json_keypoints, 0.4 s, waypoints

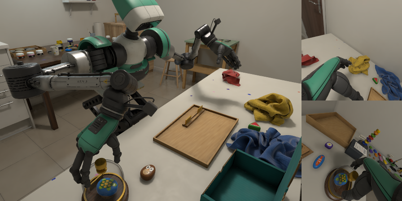R 480 -498 104, 1 -1 -100, -5 -100 1, 78, tips 16 1 124, 24 93 126, 6 94 125, -10 41 61, -22 40 55. L 521 256 207, 52 -57 -64, -62 -76 18, 96, tips 15 12 123, 21 -106 124, 4 -106 125, -13 -107 122, -28 -104 102. Base. Camera 781 -679 469, -55 69 -46, 78 63 0
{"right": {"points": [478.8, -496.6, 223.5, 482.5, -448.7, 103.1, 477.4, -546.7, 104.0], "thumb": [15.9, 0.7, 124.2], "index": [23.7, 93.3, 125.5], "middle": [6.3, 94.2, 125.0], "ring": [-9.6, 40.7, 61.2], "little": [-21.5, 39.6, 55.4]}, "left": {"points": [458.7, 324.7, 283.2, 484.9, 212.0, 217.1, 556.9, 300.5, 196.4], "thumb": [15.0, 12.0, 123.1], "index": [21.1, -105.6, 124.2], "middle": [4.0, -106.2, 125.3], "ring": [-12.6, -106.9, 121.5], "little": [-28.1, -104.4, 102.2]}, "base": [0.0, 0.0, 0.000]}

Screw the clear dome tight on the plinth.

{"right": {"points": [478.9, -496.4, 231.5, 470.8, -446.4, 111.2, 488.3, -547.4, 111.7], "thumb": [15.7, -3.0, 124.2], "index": [23.5, 96.5, 125.5], "middle": [6.1, 96.7, 125.1], "ring": [-9.7, 40.9, 61.2], "little": [-21.2, 39.5, 56.1]}, "left": {"points": [459.4, 324.4, 283.0, 485.6, 211.6, 216.9, 557.6, 300.1, 196.2]}, "base": [-0.1, 0.0, 0.000]}
